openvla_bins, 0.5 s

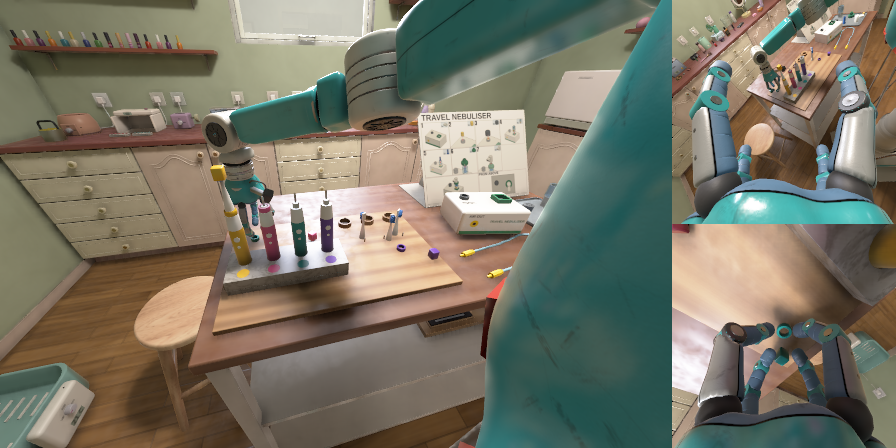R -199 6 535, 1 84 54, -99 6 -8, 32, tips 0 -23 123, 22 0 123, 0 22 123, -23 0 123. L -356 -55 -45, 49 -9 87, 86 -15 -50, 126, tips 0 73 123, 73 0 123, 0 -73 123, -73 0 123. Base. Head -49 33. Camera 349, 0 -84 -55

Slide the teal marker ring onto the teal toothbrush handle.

127 145 140 129 130 129 62 128 130 128 126 128 128 128 126 128 130 128 128 128 128 128 128 128 128 255 128 128 128 128 128 128 128 128 128 128 128 128 128 128 128 128 128
